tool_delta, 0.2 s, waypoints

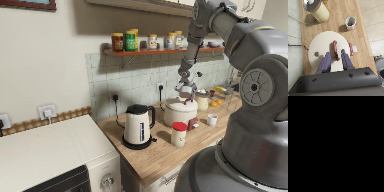R 297 350 905, 30 85 43, 58 20 -79, 34. Camera 1505, 1 37 93, 100 -2 0

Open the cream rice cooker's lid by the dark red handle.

R497499526500500500500
